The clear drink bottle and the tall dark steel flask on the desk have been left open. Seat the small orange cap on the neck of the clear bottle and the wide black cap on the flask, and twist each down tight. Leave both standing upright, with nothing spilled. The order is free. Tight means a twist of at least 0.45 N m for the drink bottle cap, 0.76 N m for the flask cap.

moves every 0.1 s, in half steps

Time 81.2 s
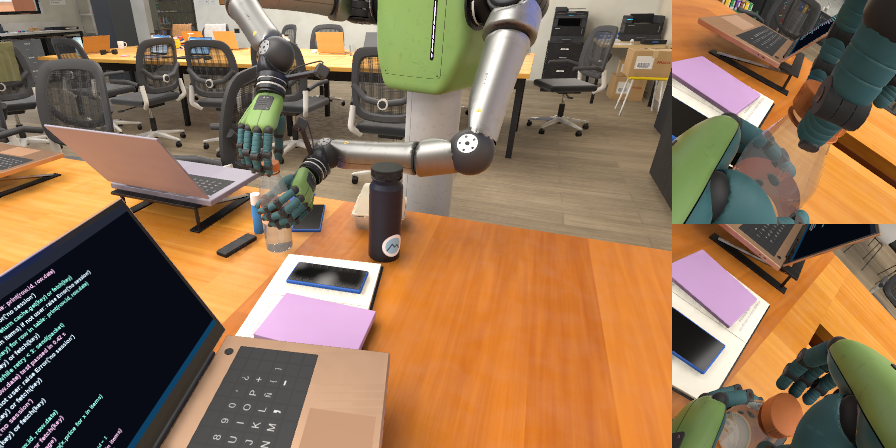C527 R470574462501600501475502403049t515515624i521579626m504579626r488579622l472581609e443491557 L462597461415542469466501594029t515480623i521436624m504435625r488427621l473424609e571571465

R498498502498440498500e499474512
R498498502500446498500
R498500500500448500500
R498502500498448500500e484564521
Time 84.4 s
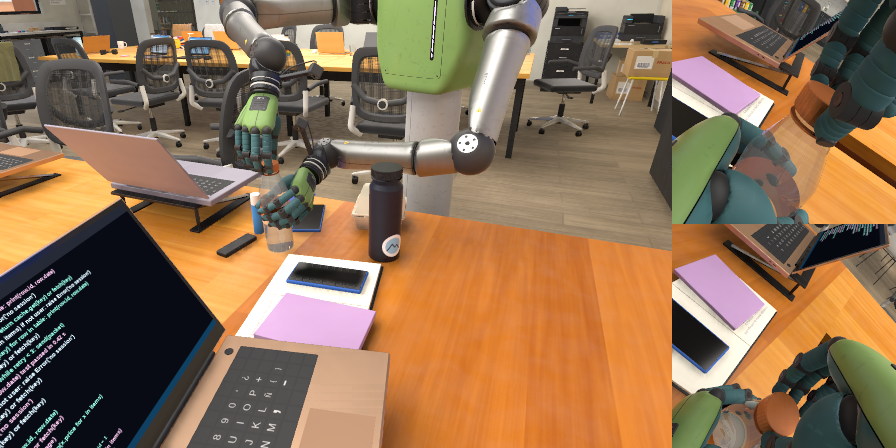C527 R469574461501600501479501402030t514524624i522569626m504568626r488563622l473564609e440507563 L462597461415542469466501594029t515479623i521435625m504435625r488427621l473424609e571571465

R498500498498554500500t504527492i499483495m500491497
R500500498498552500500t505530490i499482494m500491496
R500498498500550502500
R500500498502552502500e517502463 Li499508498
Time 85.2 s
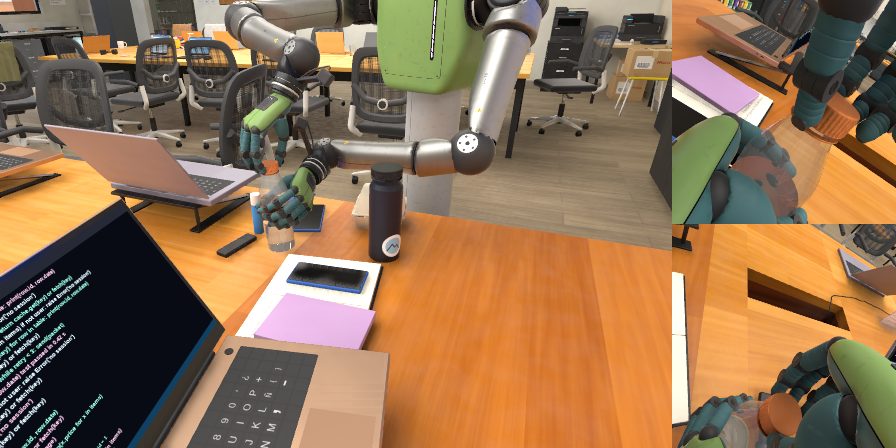C527 R469574461501600500421501439029t509525623i523568625m504570626r488563622l473564609e446511551 L462597461415542469467501594026t515477622i521436624m504436624r488428621l473423609e571571465

R500500500500488500500t514529490 L500500500500500500500t502477495
Lm500507497l500504500
hold
hold
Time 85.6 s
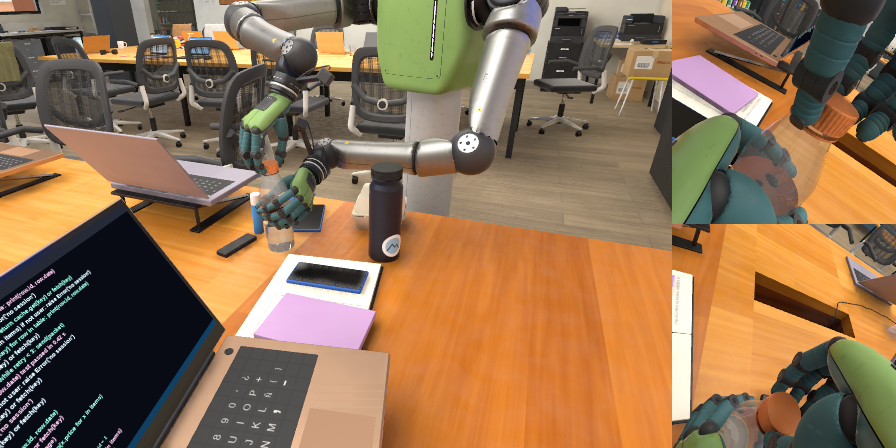C527 R469574461501600501426501433029t512525624i523568625m504569626r488563622l473564609e445511552 L462597461414542470467501594025t515477623i522436624m504436624r488428621l473424609e571571465

hold
R500500500500512500500 Lt501482497i499509498m501506498
R500500500500522500500t512529490 Lt502479495i499511497m501507497
R500500498500526502500 Lt502478495r501505499
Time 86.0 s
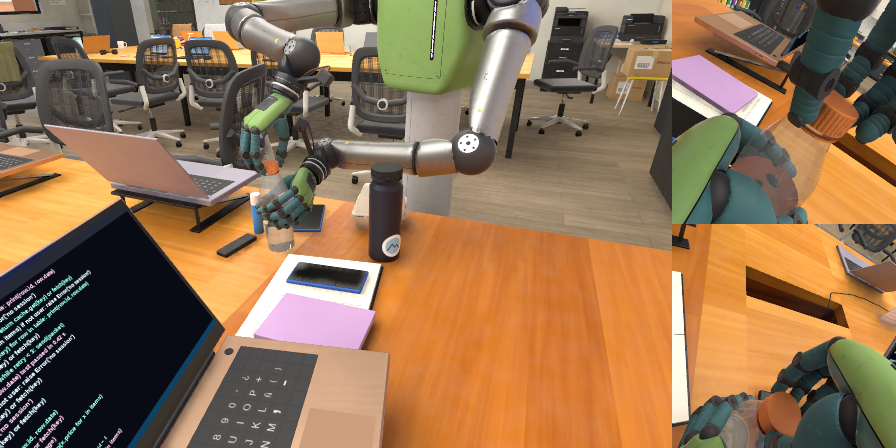C527 R469574461502600501420502440029t512525624i523568625m504569626r488563622l473564609e446511551 L462597461414542470468501595025t515477623i521436624m504436624r488428621l473424609e571571465

R498500500500526502500e512498479 L498500500t502477495
R500500500500526500500t514529490i497482495 Lt502478495
R500500500500526500500
Rt516529490
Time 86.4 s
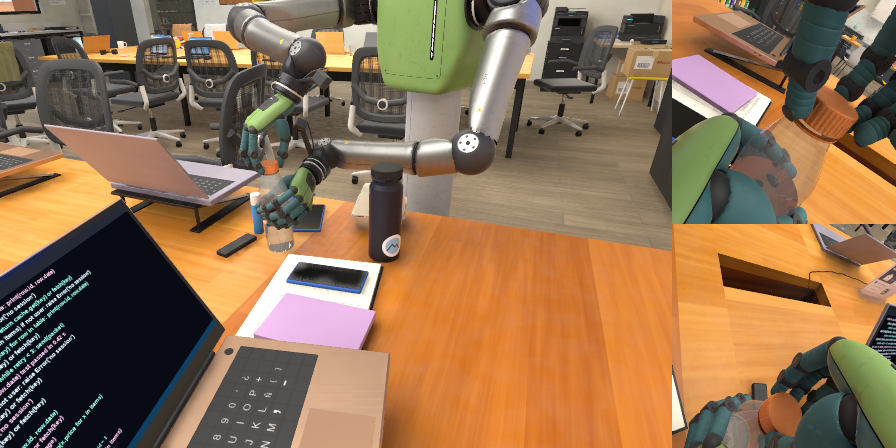C527 R469574461502600501411502454028t511525624i523567626m504570626r488563622l473564609e448512547 L462597461414542470468501595024t515477622i521437624m504437624r488429621l473424609e571571465

R500500500500508502500
hold
Rt517530489i497483494
hold
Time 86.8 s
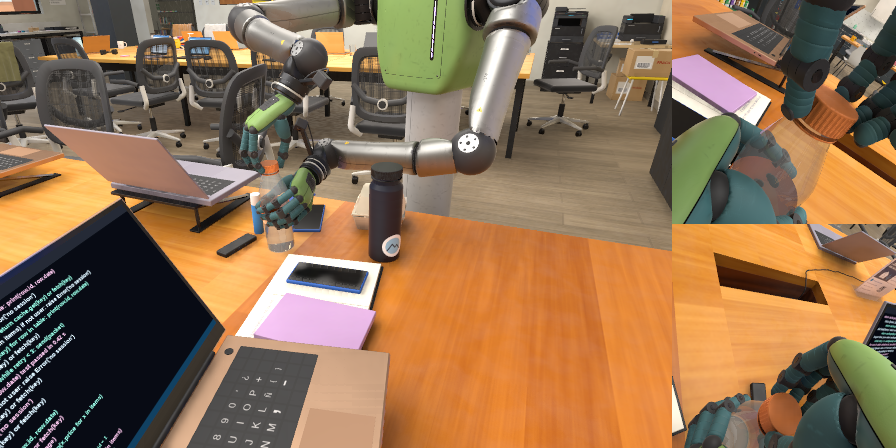C527 R469574461501600500411501455028t512525624i522568626m504570626r488563622l473564609e449512546 L462597461414542471468501595024t514477622i521437624m504437624r488429621l473424609e571571465

R498500500500506500500
R498498500500512500500
R500498500500514500500t517530489 Lt504478495r500505499l499504500
R500500500500512500500
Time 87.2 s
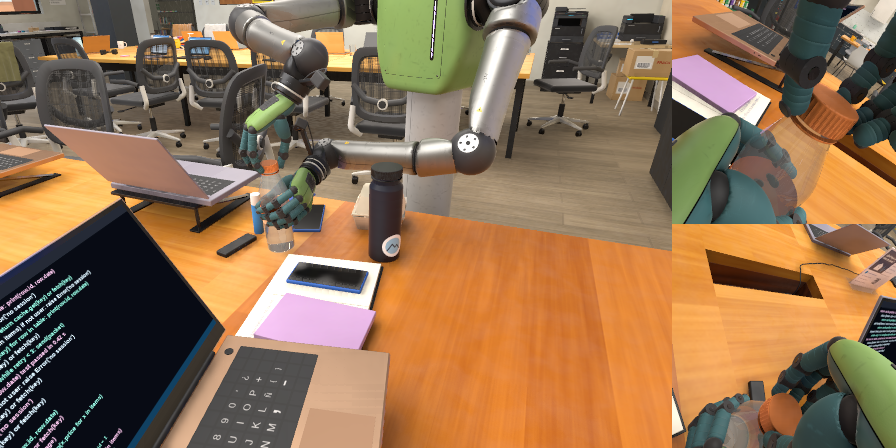C527 R469574461501600500408501460029t513525624i522567626m504570626r488563622l473564609e449512545 L462597461414542471468501595024t514477622i521437624m504437624r488429621l473424609e571570465

R500500500500508500500
hold
hold
R500498500500500500500t510516496i498491498m500494498 Lt502489498i500505499m500503499r500502500l500502500
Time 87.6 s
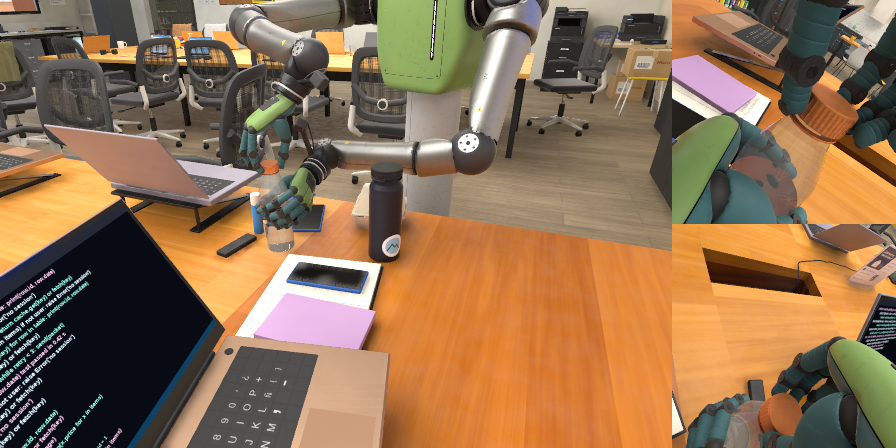C527 R469574461502600500408502461029t513525624i522567626m504570626r488563622l473564609e450513545 L462597461414542471468501595024t515477623i521438624m504437624r488429621l473424609e571570465

R500498500500498500500t499500500i500500501m500499500 Lt499500500i500501500m500500501r500500501l500499500
R498500500500496502500t500499500i500501500m500501500r500501500l500501500 Lt500501500i500499500m500499500r500499500
R500500500500496502500t500499500i500502500m500501500r500502500l500502500 L500500500498498500500t501500500i500498500m500498500r500498500l500498500
R500500500500496500500t501499500m500502500r500503500l500503500 Lt501500500i500498500m500497499r500497499l500498500
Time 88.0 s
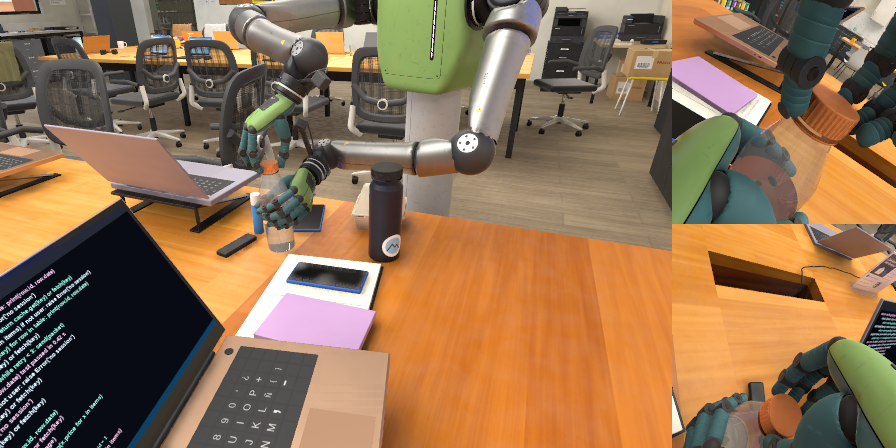C527 R468574461501600500409501458033t512522624i522570626m504572626r488564622l473566609e449512545 L462597461414542470467502595031t515481623i522435624m504435624r488427621l473422609e571571465

R500496500t501498500i500503500m500503500r500504500l500504500 Li500498500m500497500r500497500l500497500
R500478500t502492500i500508500m500508500r500513500l500512500 Lt500508501i500487501m500487501r500492500l500495500
R500456502t502488500i499512499m500512499r500513500l500514500e494472504 Lt500516501i499478500m500481501r500487500l499489500
R497432512494494506500t502485500i499516499m500515499r500517500l500520499e485458517 Lt500524500i499470499m500483501r500484501l499487498
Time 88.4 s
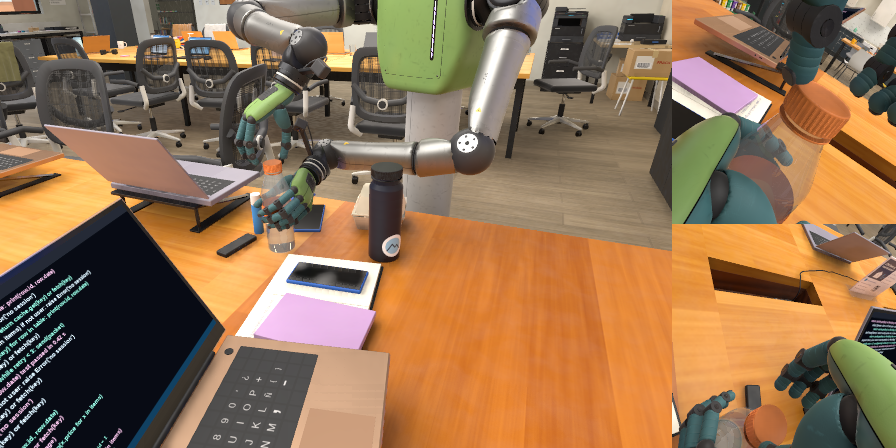C527 R468567461500600500410500457052t514513624i522579626m504581626r488577622l473579609e448509546 L462597461415542469467502594058t515492624i521417625m504420625r488416621l473412609e571571465

R490420525489488511500t501484500i499517499m500516499r500515500l500518498e475454538 Lt500522500i499479500m500481501r499484500l499487496
R480430549489486513500t501486500i500515500m500514500r500516500l500515497 Lt501512500i500487500m500482500r499485500l500491496
R471448566487486513500i500509500m500508500r500513499 Lt500506500i500496501r499491499l500494497
R466458578487486513500l500504498 Ll499494497
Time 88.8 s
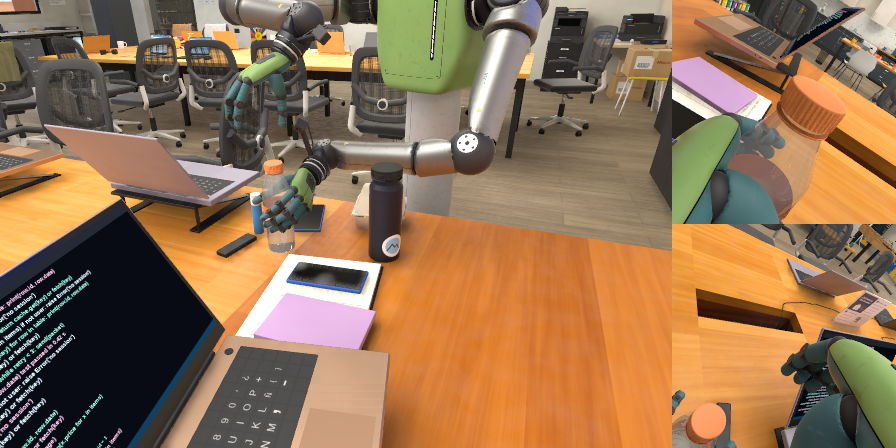C527 R463553473491599489416486448084t515497624i521596625m504597625r488595622l473596607e441501559 L462597461415542469467502594094t515510624i521399625m504400625r487400621l473404606e571571465

R466462580487486511500e466478604 L502498502502500500500r500499500l499496498
R468464576489486511500 L518490507
R471468570489488511500 L535482513e532514502
R473472562491490511500l499502499 L557472520e557532518
